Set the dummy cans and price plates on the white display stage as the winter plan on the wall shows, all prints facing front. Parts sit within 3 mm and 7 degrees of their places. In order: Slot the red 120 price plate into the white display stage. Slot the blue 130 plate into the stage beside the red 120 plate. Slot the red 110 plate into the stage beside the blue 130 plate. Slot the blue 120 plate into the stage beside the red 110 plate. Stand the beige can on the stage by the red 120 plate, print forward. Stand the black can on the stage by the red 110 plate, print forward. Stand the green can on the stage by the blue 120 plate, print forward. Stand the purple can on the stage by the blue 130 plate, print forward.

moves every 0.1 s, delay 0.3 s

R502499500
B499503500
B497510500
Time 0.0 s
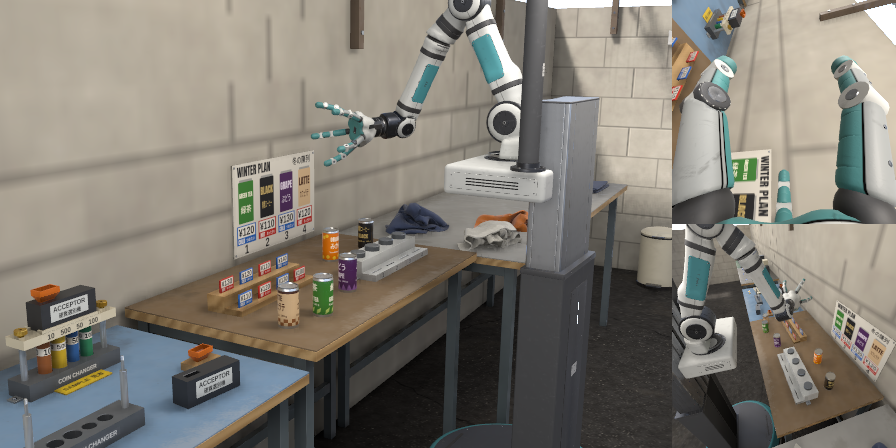C512 R497552809411507454456458579158t500410647i585472647m553573647r447573647l415472647e598459811

B494520500
B492530500
B489538500
B488543500
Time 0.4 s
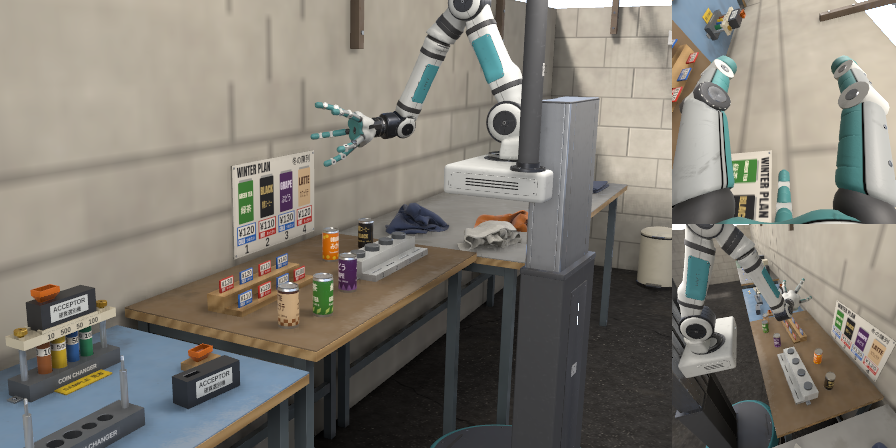C512 R497552807411507454456458579158t500410647i585472647m553573647r447573647l415472647e597459809

B487546500
B486548500
R501499501 B486547500
B488543500
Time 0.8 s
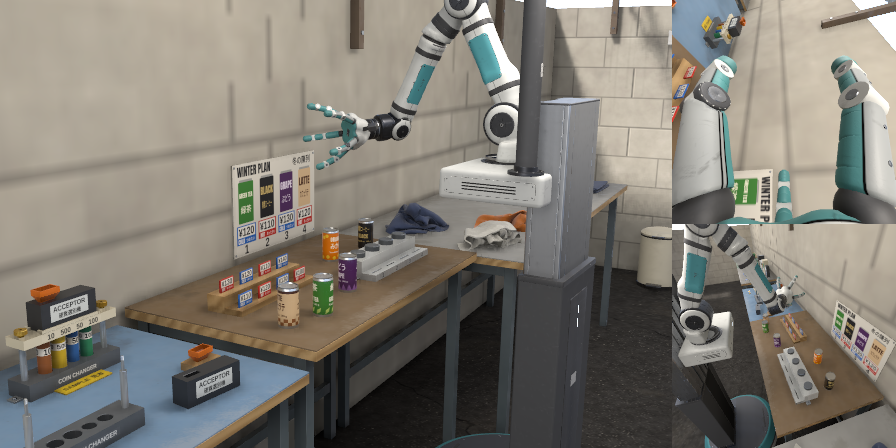C512 R491551789411507454456458579158t500410647i585472647m553573647r447573647l415472647e593459793

B489538500
B491531500
B494523500
B497513500
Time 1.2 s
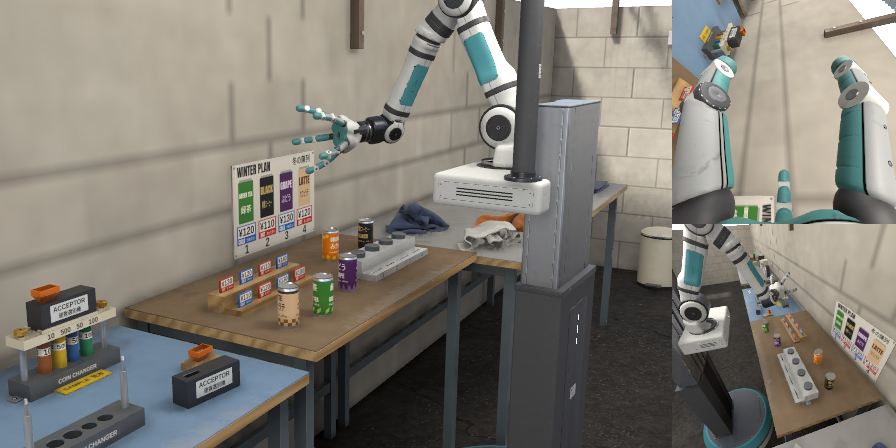C512 R485552768411507454456458579158t500410647i585472647m553573647r447573647l415472647e586459773

hold
hold
hold
hold
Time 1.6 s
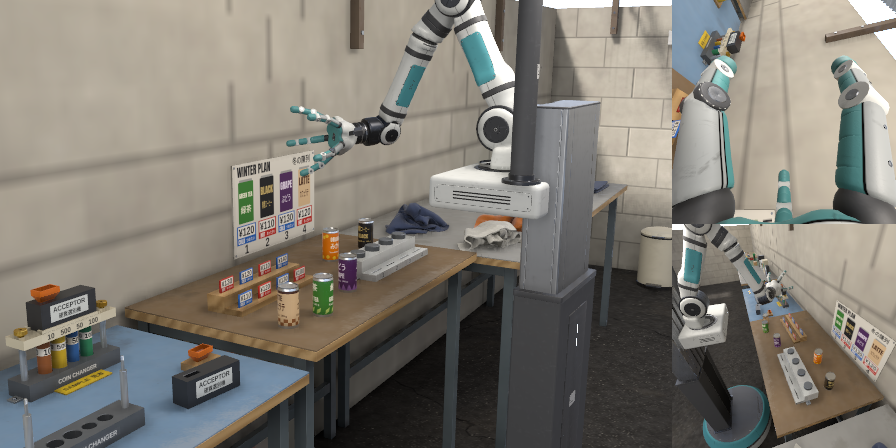C512 R482552760411507454456458579158t500410647i585472647m553573647r447573647l415472647e583459763

hold
hold
hold
hold
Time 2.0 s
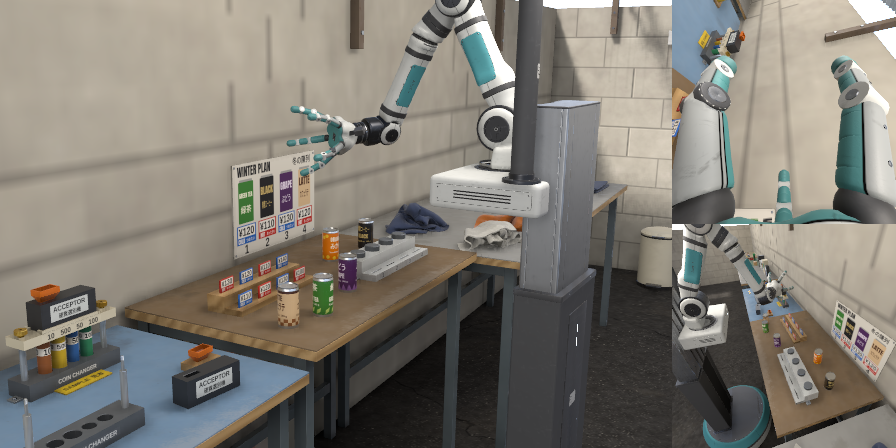C512 R482552761411507454456458579158t500410647i585472647m553573647r447573647l415472647e583459763

hold
Ri503499499l497499499
Ri512496494l488496494
Ri519494489l481494489
Ri516495491l484495491
Ri513496491l487496491
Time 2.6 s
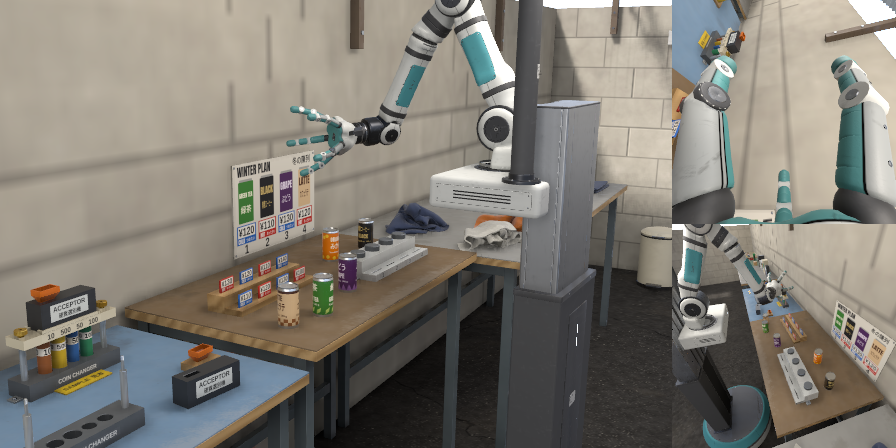C512 R482552761411507454456458579158t500410647i586472647m553573647r447573647l414472647e583459763

Ri512496491l488496491
hold
hold
R501501495499497498500t500501500m499499500r501499500
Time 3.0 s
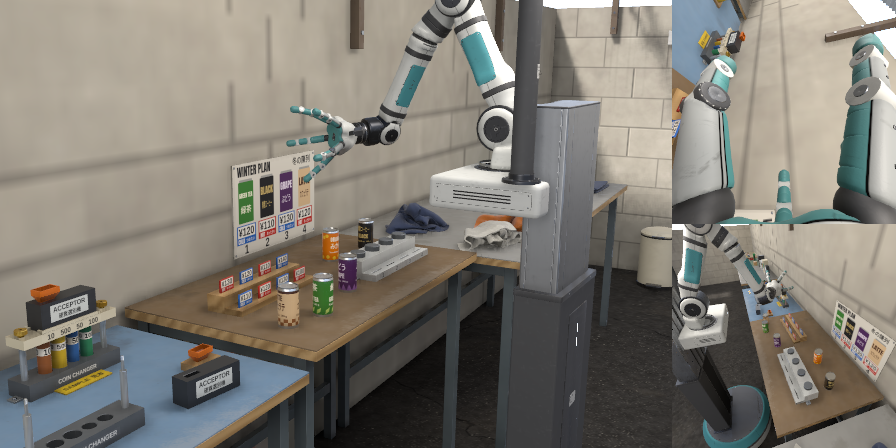C512 R482552761411507454456458579158t500410647i604466636m553573647r447573647l396466636e583459763

R500503488498494496500t500504500m497496500r503496500
R499507480497489492500t500508500m496494500r504494500
R499511472496484488500t500510500m494492500r506492500
R500517465497480484500t500510500m494492500r506492500
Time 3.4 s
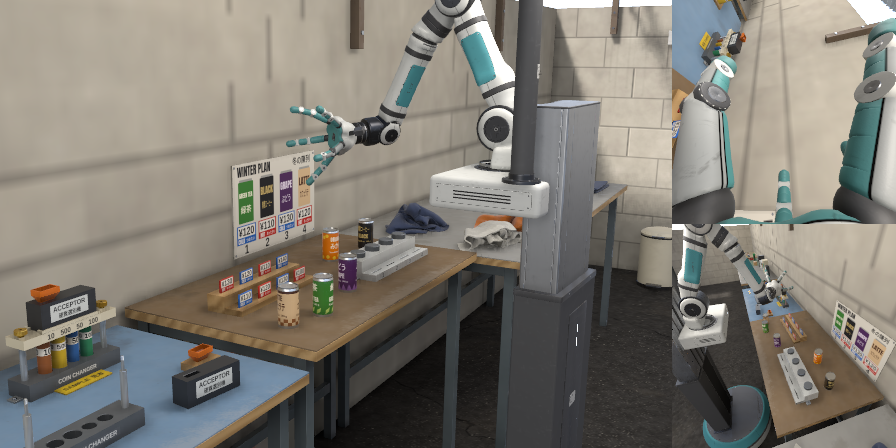C512 R482552760412508453454459579158t500410647i612463630m553573647r447573647l388463630e582459763

R503522462499478479500t500508500m494491500r506491500
R506526465502478475500t500507500m494491500r506491500
R508528470505479474500t500505500m494491500r506491500
R509530479509482474500t500506500m493491500r507491500
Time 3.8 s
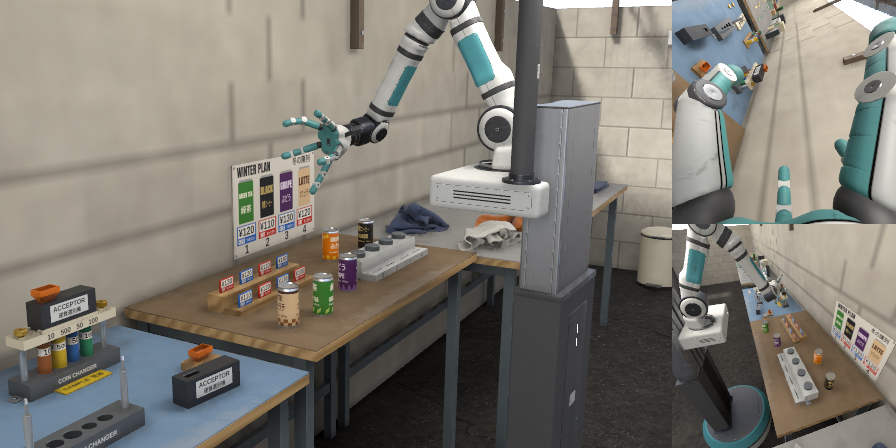C512 R482558747427519434431473567142t500421647i612463629m546564647r454564647l388463629e578461762

R509531487513484474500t500506500m493491500r507491500
R506530495517487475500t500507500m494492500r506492500
R502530502520491478500t500508500m498497500r502497500
R498527509523494481500t500509500m498497500r502497500
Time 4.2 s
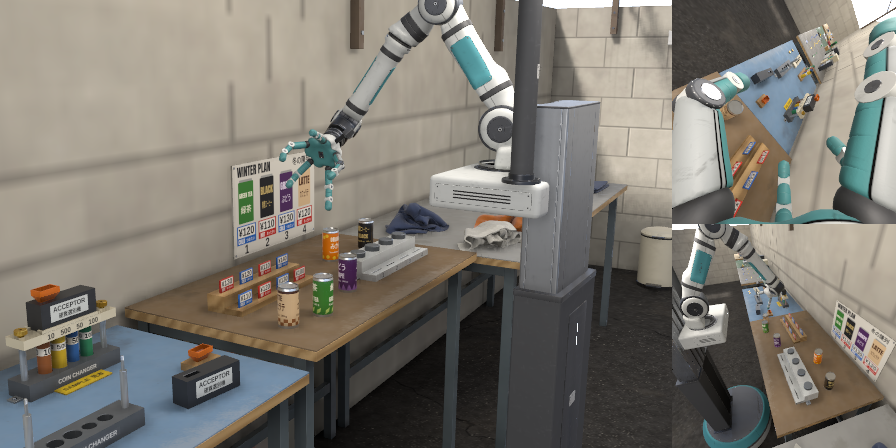C512 R485571733463547419409501542120t500429647i612463629m539553647r461553647l388463629e570465761

R493524515526496484500t500505500m500500499r500500499
R485520519528498488500t500504500i498501502m495493499r505493499l502501502
R479516521528501492500t500498500i501500500m499499500r501499500l499500500
R473511522528503497500t500502499
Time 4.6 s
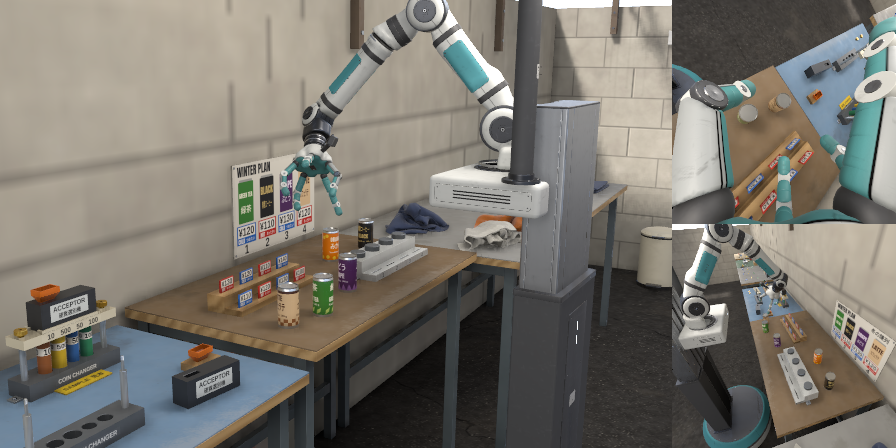C512 R486586734496575434408522531103t500438647i612463629m534547647r466547647l387463629e562469757

R469505521527503501500t500503499
R470500516522503503500
R475498512517503504500t500502500
R482497509512502504500
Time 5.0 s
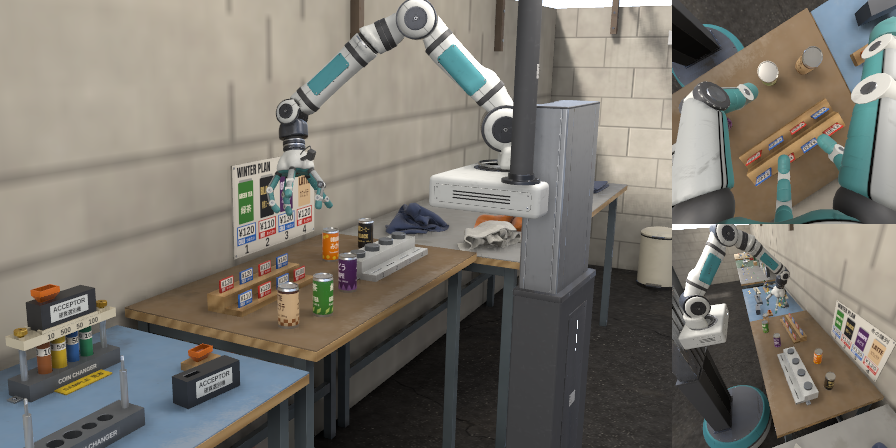C512 R477594744507595470411519541097t500440647i613463629m532544647r468544647l387463629e555474752

R489497505508501503500
R496497502504501502500
hold
hold
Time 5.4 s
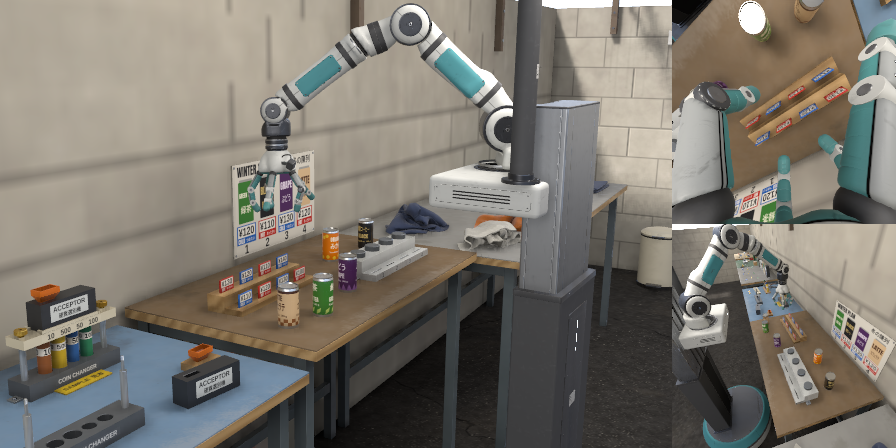C512 R465594750502600497412503547096t500444646i612464630m533545647r467545647l388464630e551477748

hold
hold
hold
hold
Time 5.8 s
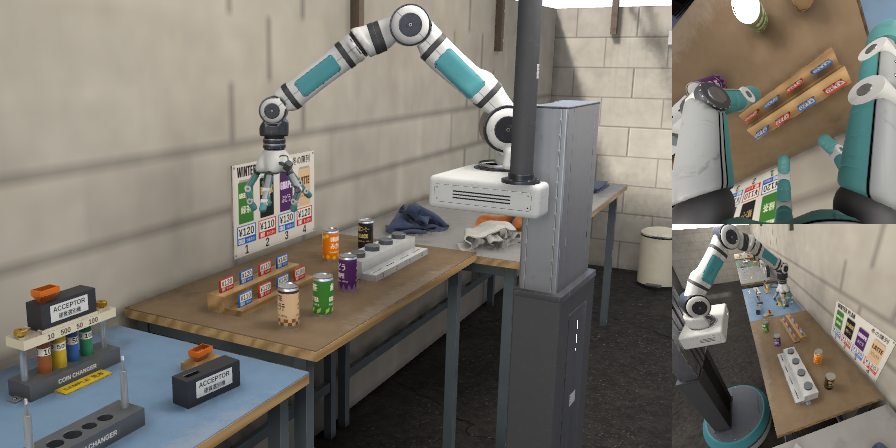C512 R463594751500600500412500548096t500444646i612464630m533545647r467545647l388464630e551477747

R503498501
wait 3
R502500500
R502505500e499507500
R502513500e499515500
R501519501e499521500
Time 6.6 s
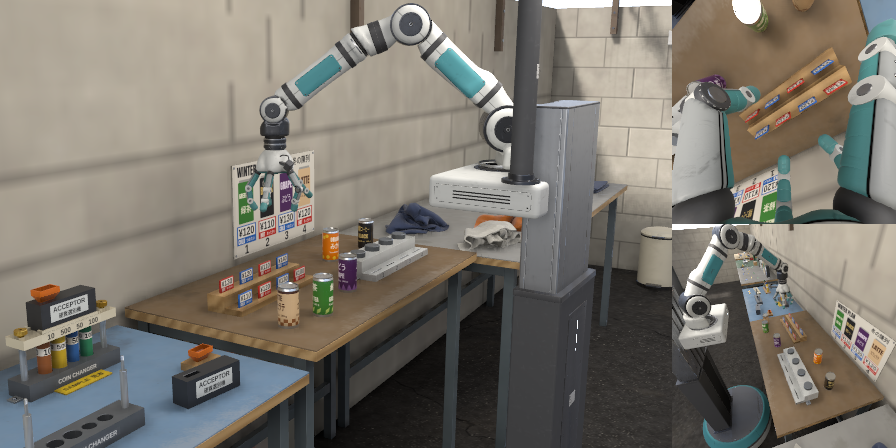C512 R464594751500600500412500548096t500444646i612464630m533545647r467545647l388464630e551477747

R501524501e498523500
R502523500e498523500
R502521500e499522500
R502519500e499521500
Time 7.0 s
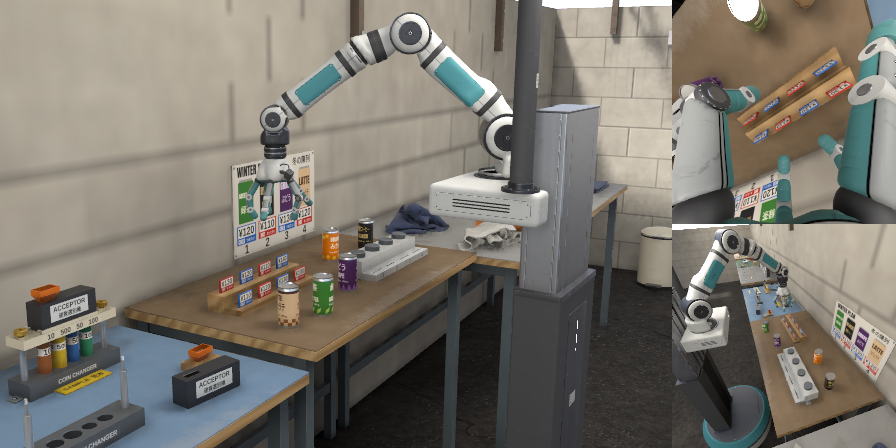C512 R464601751500600500412500548096t500444646i612464630m533545647r467545647l388464630e551483747

R502518500e499521500
R501519500e499521500
R501519500e499521500
R501518501e499521500
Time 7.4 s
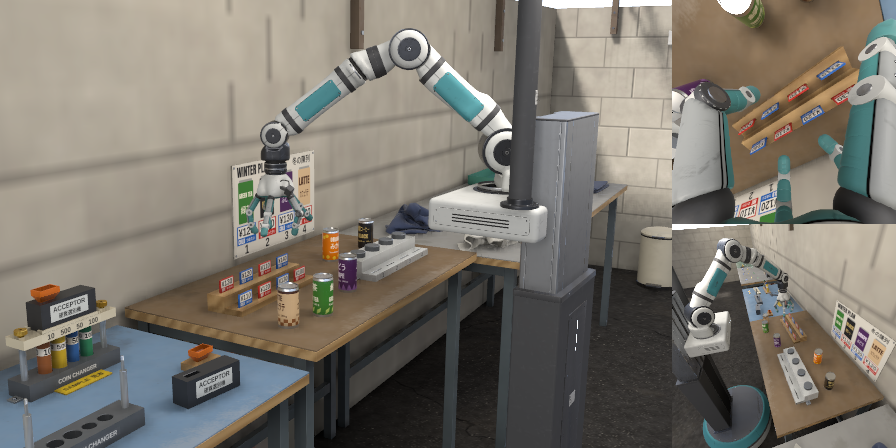C512 R464611751500600500412500548096t500444646i612464630m533545647r467545647l388464630e550492747

R502517501e500520500
R502514500e501519500
R501508500e502514500
hold
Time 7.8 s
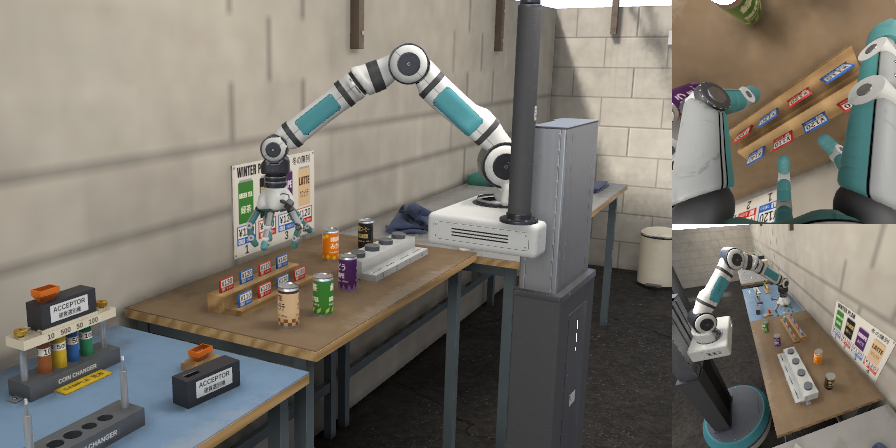C512 R464619751500600500412500548096t500444646i612464630m533545647r467545647l388464630e550501747

hold
hold
hold
hold
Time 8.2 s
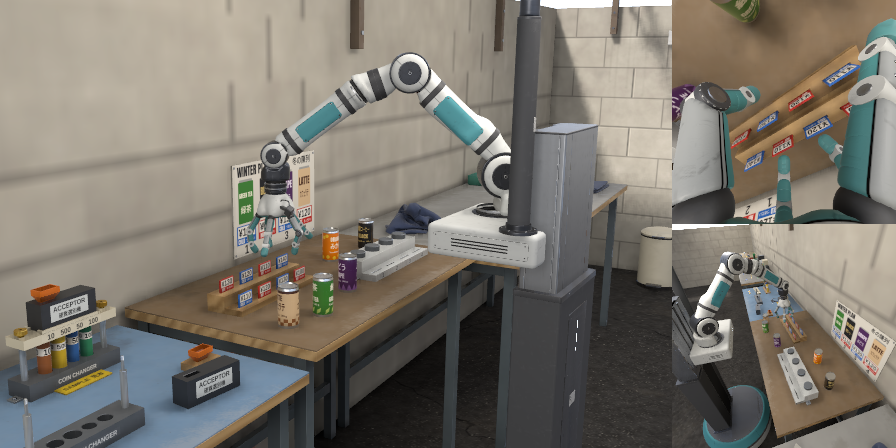C512 R464623751500600500412500548096t500444646i612464630m533545647r467545647l388464630e551507747

R497503499t500504500m498497500r502497500
R492507498t500507500m496494500r504494500
R489512498t500510500m494492500r506492500
R488516498t500511500m493491500r507491500
R489518497t500511500m493490500r507490500
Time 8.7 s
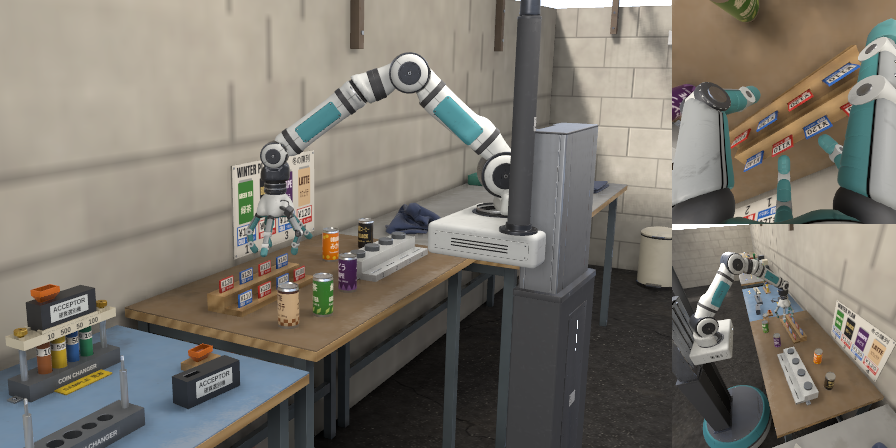C512 R463623751500600500412500548095t500445646i612464630m532545647r467545647l388464630e550507747

R490516497t500511500m493490500r507490500
R494512499500499501500t500511501m493490500r507490500
R499507500t500511501m493490500r507490500
Rt500512500m493490500r507490500
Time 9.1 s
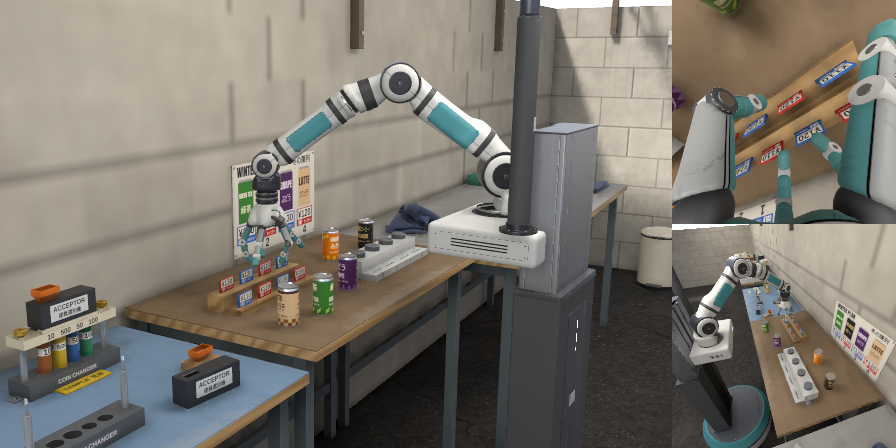C512 R458630750501600500412500548071t500457646i612464630m525535647r474535647l388464630e544514747

R502500500t500512499m493490499r507490499
Rt500512499m492490499r508490499
Rt500504498i501500499m497497498r503497498l499500499
Rt500513493i499500501m493490494r507490494l501500501
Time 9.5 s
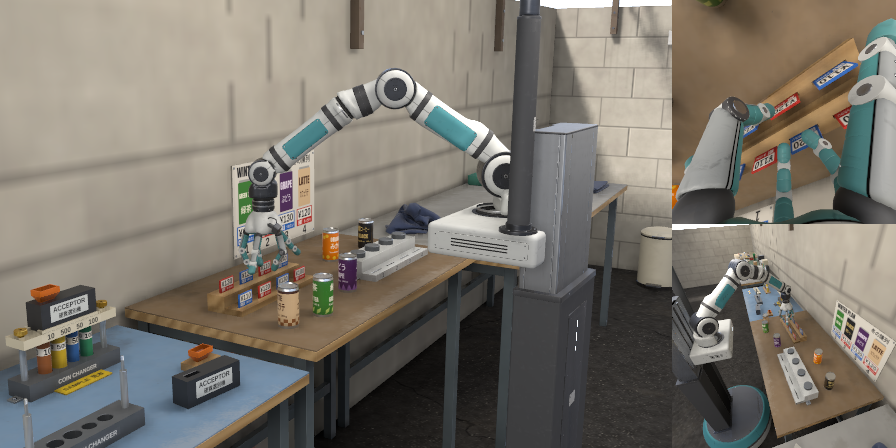C512 R456634749500600500412500547043t500471647i612464630m518524647r482524647l388464630e542516747

Rt500501500i501499499m499499500r501499500l499499499
Rt500500502m500499502r501499502
Rt500497504m501501503r499501503
Rt500505498m497496498r503496498
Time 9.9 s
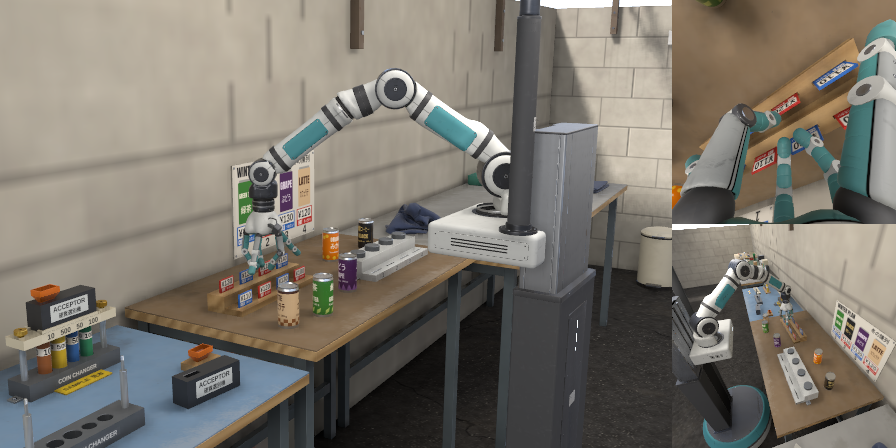C512 R456634749500600500412500547022t500482644i611464631m511516645r489516645l389464631e542516747

Rt500518490i497501503m490487491r509487491l503501503
R501501500t500501500i500500499m500499500r500499500l500500499
R501505500t500504498i499501501m497496498r503496498l501501501
R501511500t500490506i502500498m503506504r497507504l498500498
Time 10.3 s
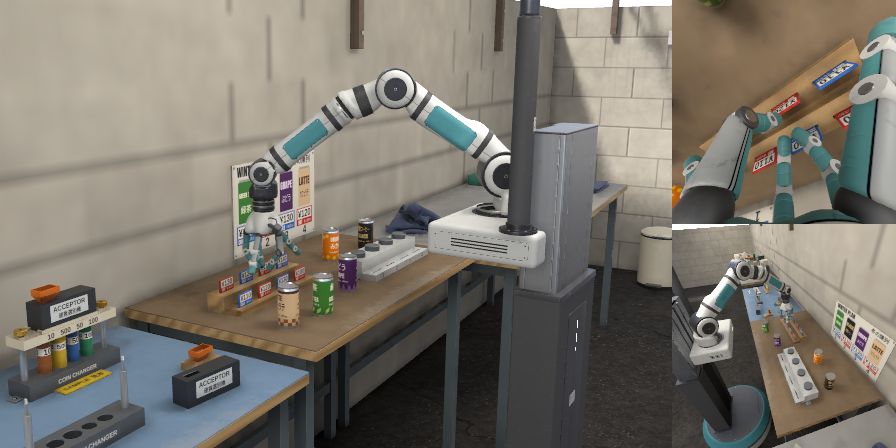C512 R456634749500600500412500547018t500483646i612463629m510514646r490514646l388463629e542516747

R501518500r498504503
R502522500
R502521500
R502517500m501501501
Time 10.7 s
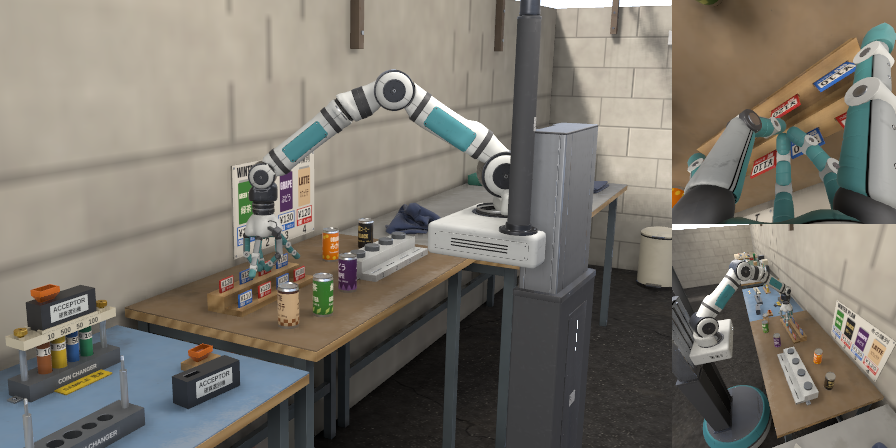C512 R456637749500600500412500547006t500490643i609464632m507509644r493509644l391464632e541518747

R502511501
R501505501
R501501500
hold
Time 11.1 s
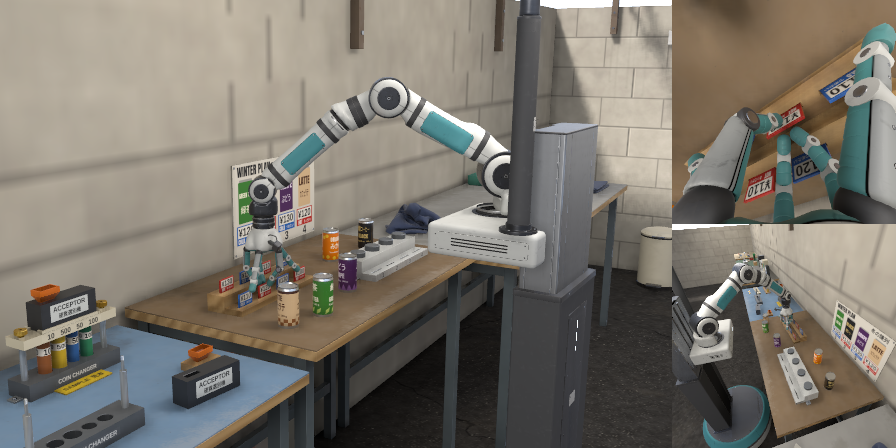C512 R456646749500600500412500547016t500484646i610465632m509513646r490513647l390465632e538522747

R501499500
hold
Rt500503500m498497500r502497500
Rt500505500m497496500r503496500
Rm497496500r503496500
Rt500505500m496495500r503495500
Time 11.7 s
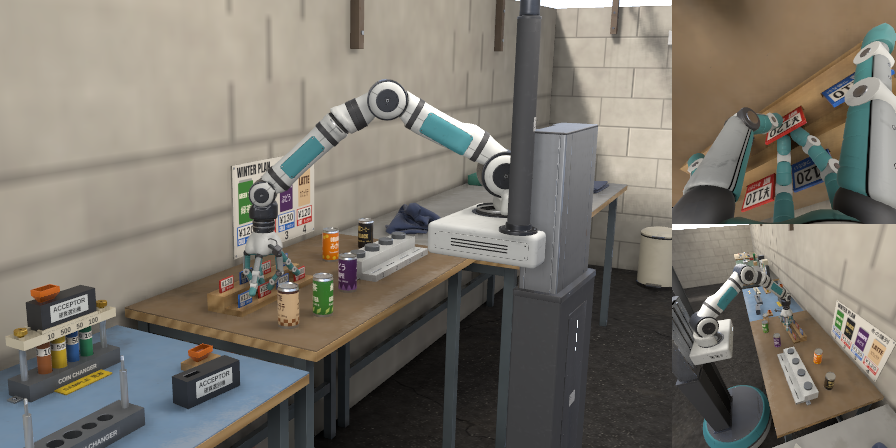C512 R456648749500600500412500547017t500484646i610465632m510513647r490513647l390465632e537523747

Rt500505500m496495500r504495500
Rt500505500m496495499r504495500
Rt500501499m495494501r505495501
Rt500505497i502499498m496495496r504495496l498499498
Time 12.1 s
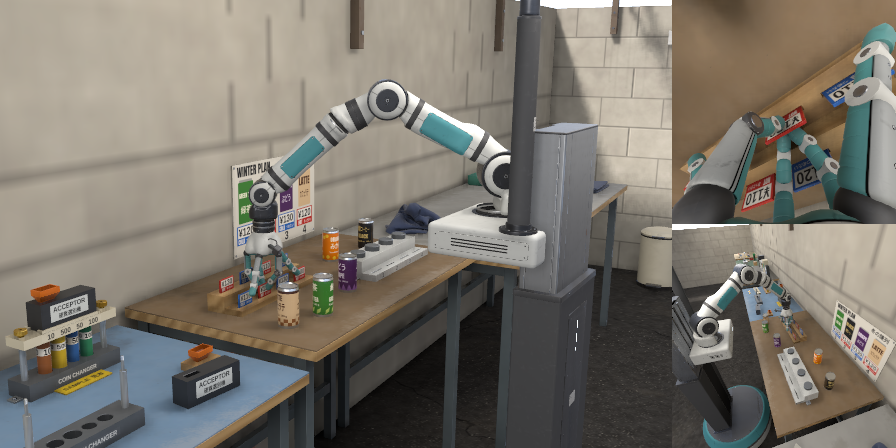C512 R456648749500600500412500547008t500489647i610465632m507510647r493509647l390465632e537523747

Rt500510493i499500500m493492492r507492492l501500500
Rt500514491i496501503m491489489r509489489l504501503
R502497500i494502505l506502505
R502494500t500513493i495502504l505502504
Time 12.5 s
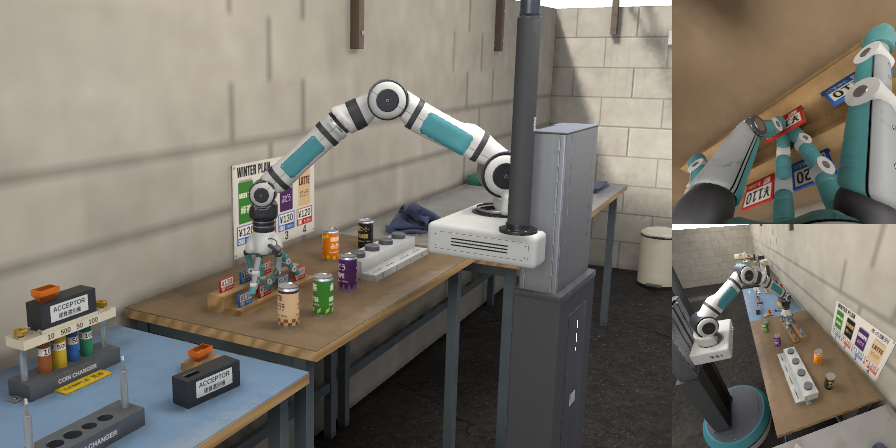C512 R456648749500600500412500547004t500490647i610465632m506507650r494507650l390465632e537523747

R502489501t500512493
R502483502i498500501l502500501
R505476504
R510469509
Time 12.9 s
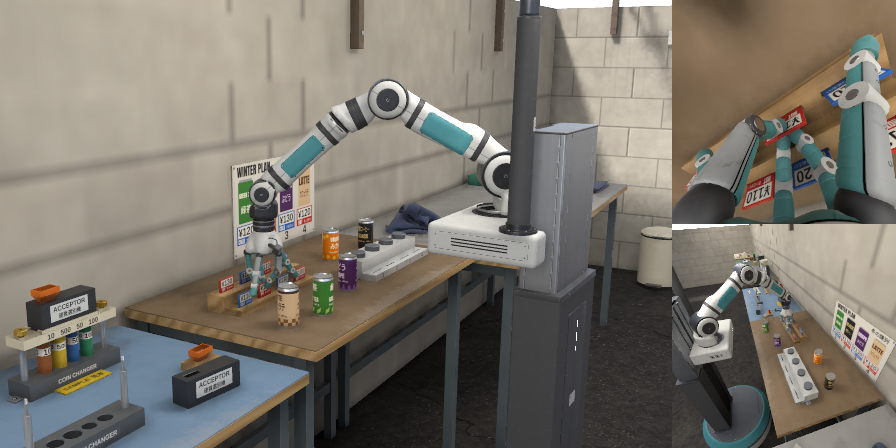C512 R456647749500600500412500547002t500492646i602467639m506507648r494507648l398467639e538523747

R517465516501501500500
R524464524
R530467531501500501500
R537473537502500501500
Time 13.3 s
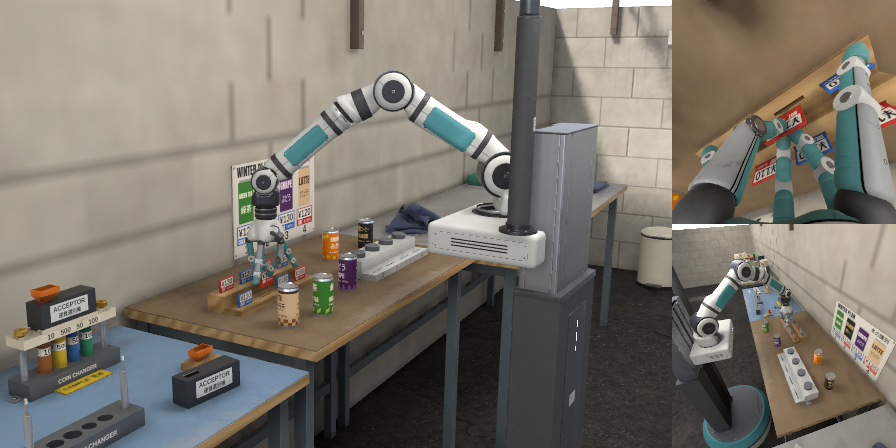C512 R458638751500600500412500547002t500492646i597468642m506507648r494507648l404468642e542516748

R541480541502500501500
R543487544502500501500
R545493546502501501500
R546497546503501501500
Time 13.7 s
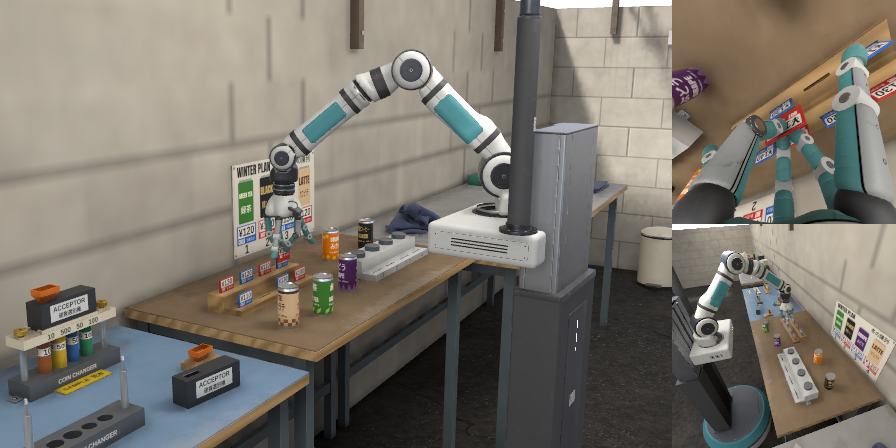C512 R470624764498600502412497548002t500492646i596468642m506507648r494507648l404468643e555503752

R547499546503500501500
R547499547503500501500
R546499547
R546499546502501501500
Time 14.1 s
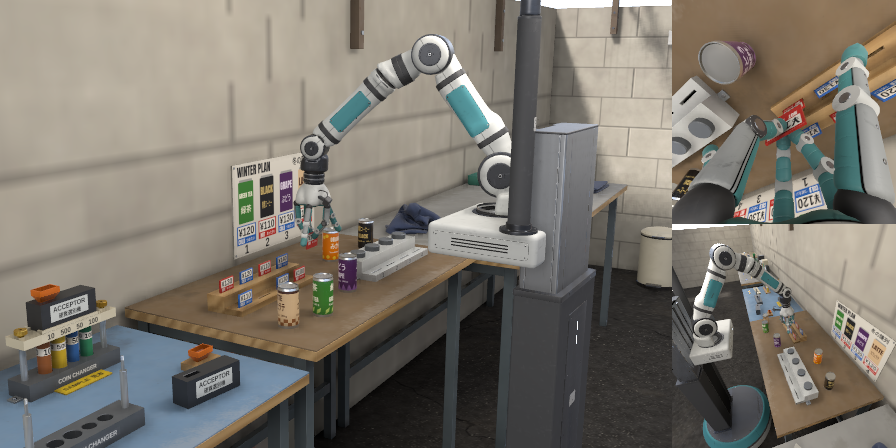C512 R489620784496600505413494549002t500492646i596468642m506507648r494507648l404468643e568494758

R546500547503501501500
R547499547503500501500
R546499547503500501500
R546499547503501501500
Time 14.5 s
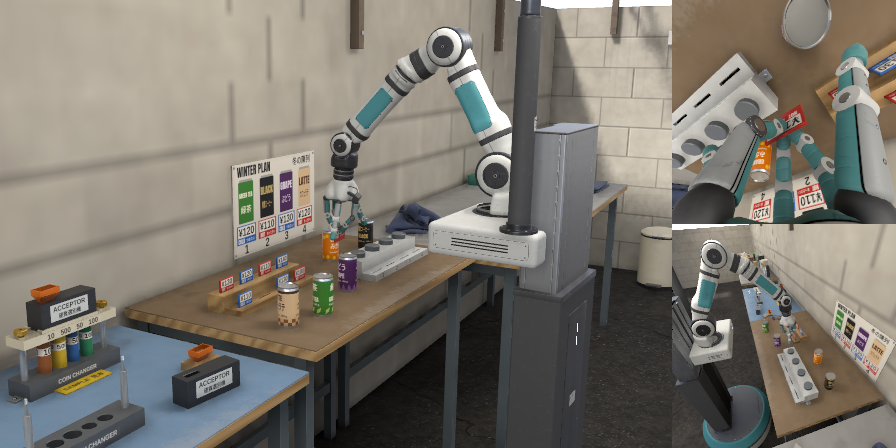C512 R509621805494599508413491549002t500492646i596468642m506507648r494507648l404468643e579490763

R546499547503501501500
R546499547503500501500
R546500546503500501500
R545503547503501501500t500513492i504499498m490489491l496499498
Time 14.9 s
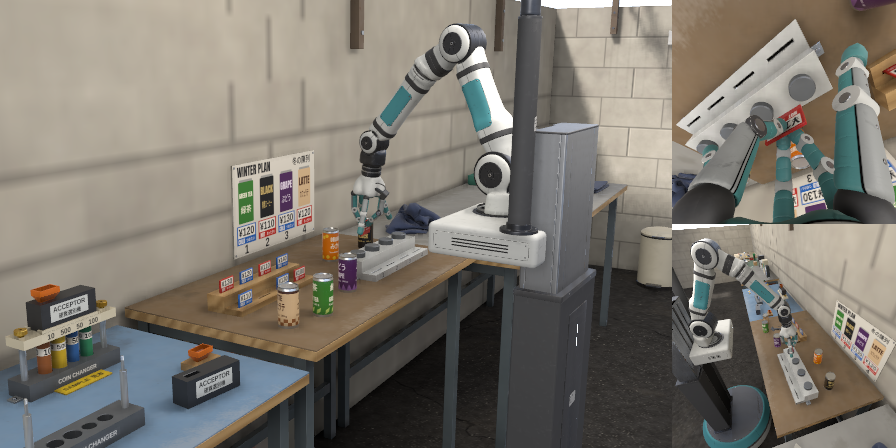C512 R529621826491599512414487549002t500492646i596468642m506507648r494507648l404468643e588488768

R544507546503501501500
R543512544
R539517540502500501500
R534522534502500501500i499501501r509489492l501501501
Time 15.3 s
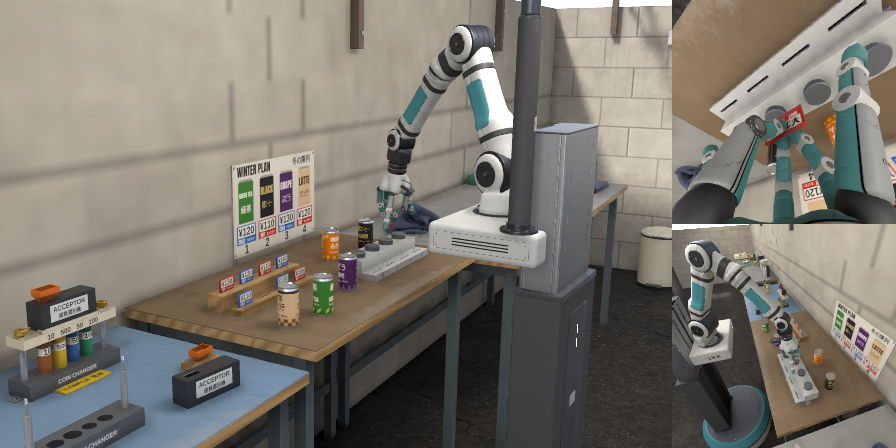C512 R549621846489598515414483549002t500492646i596468642m506507648r494507648l404468642e594489775

R526525527502501501500
R518524518502501500500
R511521511i501500499m491489492l499500499
R505516505501500500500
